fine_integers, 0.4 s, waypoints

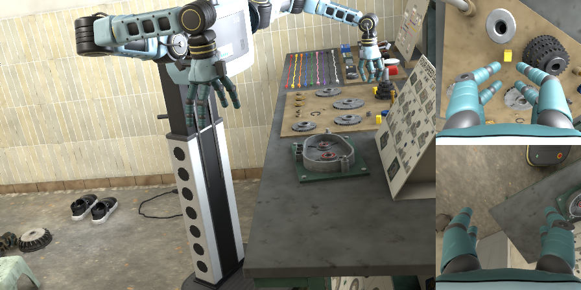R 388 -438 315, 0 0 -100, 0 100 0, 112, tips 19 -66 131, 19 66 131, -19 66 131, -19 -66 131. L 328 597 81, 0 0 -100, 81 -58 0, 23, tips 18 20 131, 19 -20 131, -19 -19 131, -19 19 131. Base. Camera 1123 -1260 677, -62 69 -37, 77 61 -16
38800,-43775,31451,0,-31397,-15,11170,1858,-6585,13116,1857,6569,13121,-1857,6569,13122,-1857,-6569,13122,32807,59686,8082,27934,14352,-5,2331,1823,1966,13085,1857,-1985,13092,-1857,-1922,13112,-1857,1894,13127,0,0,0

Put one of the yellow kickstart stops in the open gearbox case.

38783,-43765,31464,-1,-31401,-27,11170,1858,-6583,13116,1857,6567,13123,-1857,6567,13122,-1857,-6567,13122,32710,59958,3457,27283,13662,797,2316,1824,1946,13080,1857,-2014,13130,-1857,-1993,13094,-1857,1926,13136,-4,15,-1
